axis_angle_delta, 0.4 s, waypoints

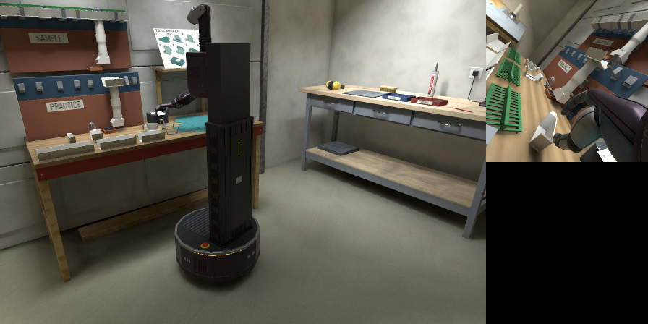R 543 -62 844, 37 31 -87, 68 55 48, 31, tips 13 18 104, 20 61 105, 5 61 106, -9 34 56, -18 33 50. Base. Camera -1133 1215 1301, 57 -74 -36, -79 -61 1

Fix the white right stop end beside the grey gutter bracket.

position: 0.6 0.8 -3.1; rotation: -0.61 -0.75 -0.24 0.1; gripper: 3.1; thumb: 0.0 0.0 0.0; index: 0.0 0.0 0.0; middle: 0.0 0.0 0.0; ring: 0.0 0.0 0.0; little: 0.0 0.0 0.0
base: 0.0 0.0 0.0
